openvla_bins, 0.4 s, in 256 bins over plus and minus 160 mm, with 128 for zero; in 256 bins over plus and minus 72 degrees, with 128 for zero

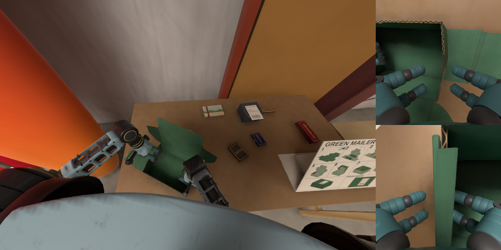R 28 298 640, 2 65 76, -90 -32 29, 35, tips 18 -26 110, 19 25 110, -19 25 110, -19 -25 110. L -183 155 628, 19 60 78, -90 -22 39, 38, tips 18 27 111, 19 -27 112, -19 -27 111, -19 28 112. Base. Head 10 57. Camera 701, 0 -54 -84

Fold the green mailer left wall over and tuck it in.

129 129 128 127 129 127 80 128 128 128 128 128 128 128 128 128 128 128 128 128 128 128 128 128 128 87 128 128 128 128 128 128 128 128 128 128 128 128 128 128 128 128 128
